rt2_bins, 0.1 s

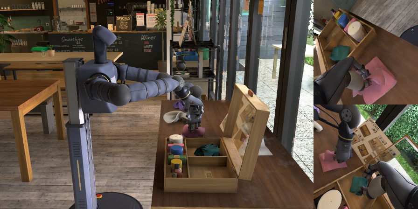R 563 -238 204, 1 0 -100, 87 50 1, 27, tips 15 26 124, 23 68 125, 6 67 125, -10 40 66, -22 40 59. L 568 -56 66, 6 33 -94, 16 93 33, 5, tips 15 -30 126, 23 -51 126, 7 -50 125, -10 -43 56, -22 -42 51. Base. Camera 470 -1740 743, -6 95 -30, 100 6 -2

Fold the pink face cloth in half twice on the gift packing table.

0 128 128 128 128 128 128 184 128 128 128 128 128 128 128 128 128 128 128 128 128 128 128 129 135 132 122 129 129 255 128 128 128 128 128 128 128 128 128 128 128 128 128 128 128 128 128 128
